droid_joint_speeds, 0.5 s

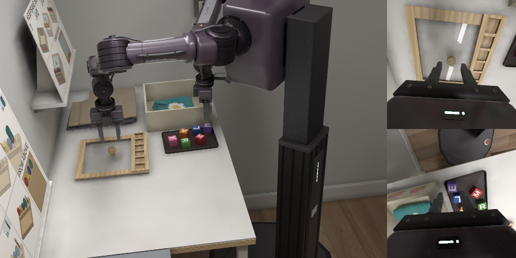R joints 90 8 -114 117 -68 -11 164, 285 1 87, 0 0 -100, -54 84 0, 41. L joints 98 52 -124 92 -61 3 81, 487 318 81, 0 0 -100, -75 -66 0, 47. Torso joints 787. Base. Camera -719 1446 1096, 51 -69 -52, -82 -57 -5

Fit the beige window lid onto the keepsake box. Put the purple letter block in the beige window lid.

[-0.05, -0.01, -0.04, -0.05, 0.03, -0.05, -0.02, 0.63, -0.05, -0.02, 0.00, -0.04, 0.04, -0.01, -0.01, 0.58, 0.000, 0.000, 0.000, 0.000]
